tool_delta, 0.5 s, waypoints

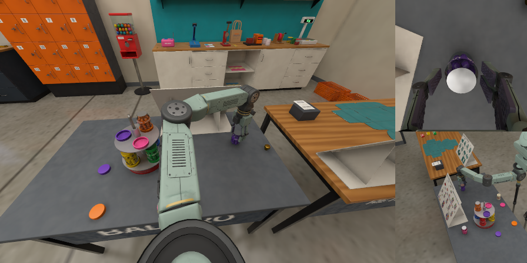R 227 521 545, 0 100 0, 48 0 -88, 68. Base. Camera 1354, 0 68 74, 100 0 0

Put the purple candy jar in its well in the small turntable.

R500500507500501500477 B500500500
